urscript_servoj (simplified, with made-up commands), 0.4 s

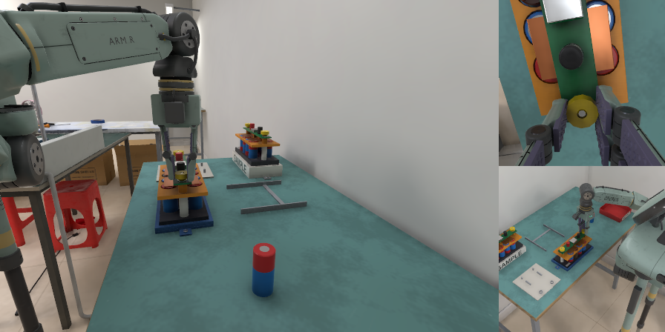R joints 82 109 -62 120 121 -103 146, 564 -97 125, 0 -1 -100, 99 -17 0, 25. Torso joints 518. Camera 550 -599 284, 29 91 -29, 96 -29 2
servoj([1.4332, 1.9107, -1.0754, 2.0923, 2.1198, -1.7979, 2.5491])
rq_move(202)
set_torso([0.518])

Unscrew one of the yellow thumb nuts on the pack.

servoj([1.4119, 1.8696, -1.0555, 2.0907, 2.1035, -1.8353, 1.6019])
rq_move(233)
